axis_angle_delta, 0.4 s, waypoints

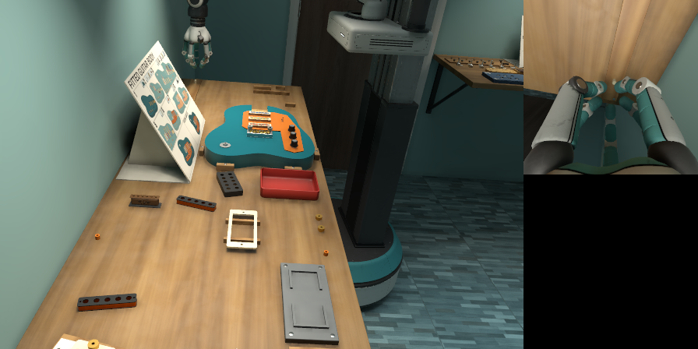R 664 -177 95, 0 1 -100, 70 -71 0, 30, tips 0 -23 147, 22 -7 147, 13 18 146, -14 19 147, -22 -7 147. Base. Camera 600 1634 600, -11 -87 -49, -99 9 7

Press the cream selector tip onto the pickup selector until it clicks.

position: 1.2 -2.2 -2.7; rotation: -0.77 -0.64 -0.04 0.5; gripper: 3.1; index: 0.0 0.0 0.0; middle: 0.0 0.0 0.0; ring: 0.0 0.1 0.0; little: 0.0 0.0 0.0
base: 0.0 0.0 0.0
